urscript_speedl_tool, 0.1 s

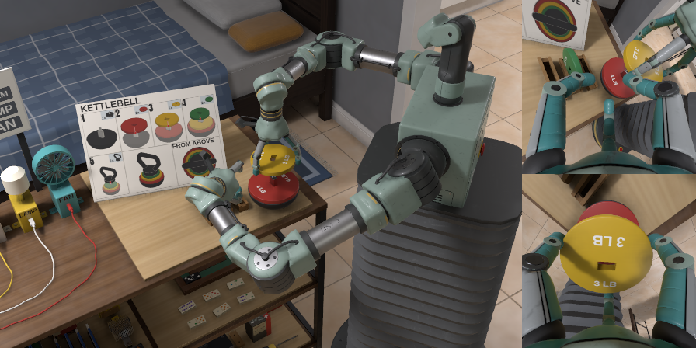R -13 1212 1491, 1 100 0, 66 -1 75, 126, tips 0 -74 147, 59 33 149, -62 35 148. L -125 1196 1382, 23 52 82, 56 -76 33, 46, tips 0 31 146, 27 -16 147, -26 -15 146. Base. Camera 2202, -3 65 76, 100 4 0

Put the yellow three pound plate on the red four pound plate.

speedl(in_tool([-0.001, 0.003, 0.028, 0.03, -0.03, -0.69]), a=5) # right
rq_move(56) # right
set_thumb([0.000, 0.000, 0.000]) # right
set_index([0.000, 0.000, 0.000]) # right
set_middle([0.000, 0.000, 0.000]) # right
speedl(in_tool([0.039, -0.047, 0.009, 0.53, 0.04, 0.45]), a=5) # left
rq_move(172) # left
set_thumb([0.000, 0.000, 0.000]) # left
set_index([0.000, 0.000, 0.000]) # left
set_middle([0.000, 0.000, 0.000]) # left
set_base([0.000, 0.000, 0.00])
